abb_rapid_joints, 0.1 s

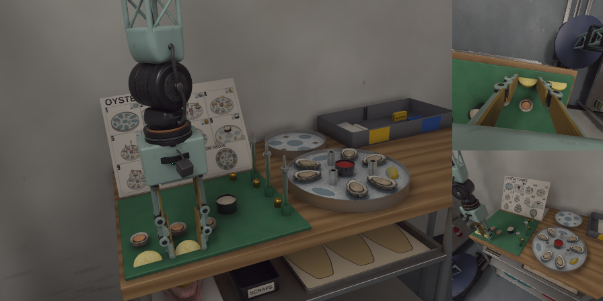R joints -31 46 137 0 -3 120, 479 265 36, 0 0 -100, -100 0 0, 54. Torso joints 222. Base. Camera 400 -396 505, 25 89 -38, 95 -31 -9
MoveAbsJ [-30.6,46.4,136.8,0.0,-3.3,120.3], vmax, fine, tool0;
g_MoveTo 54.4;
Set_torso [222.1];
Set_base [0.0,0.0,0.0];

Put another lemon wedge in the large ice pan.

MoveAbsJ [-30.6,45.5,136.9,0.1,-2.7,120.2], vmax, fine, tool0;
g_MoveTo 51.7;
Set_base [0.0,0.1,0.0];
